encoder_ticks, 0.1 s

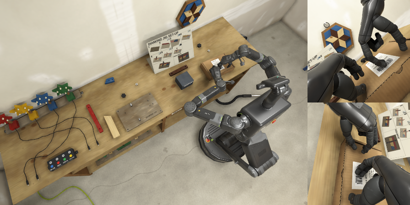R joints 79 37 -49 104 78 -90 0, 508 -123 81, -5 -10 -99, 53 84 -11, 47, tips 15 15 125, 24 77 125, 7 78 125, -10 40 66, -21 39 59. L joints 85 33 -81 125 13 -68 74, 524 -19 85, 51 -26 -82, -73 37 -57, 16, tips 15 -32 124, 23 -63 125, 6 -63 125, -10 -40 66, -21 -39 59. Torso joints 173. Base. Camera 90 831 1409, 33 -18 -93, -53 -85 -3
2950,2474,1490,3235,2941,1026,2044,47,15,15,125,24,77,125,7,78,125,-10,40,66,-21,39,59,3009,2421,1128,3472,2191,1273,2885,16,15,-32,124,23,-63,125,6,-63,125,-10,-40,66,-21,-39,59,173,0,0,2048

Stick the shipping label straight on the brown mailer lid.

2969,2482,1507,3239,2962,1007,2055,59,15,7,125,24,86,125,7,89,126,-10,40,66,-21,39,59,3035,2427,1141,3481,2227,1264,2876,20,13,-28,125,23,-62,125,6,-63,125,-10,-41,66,-21,-39,60,172,0,0,2048
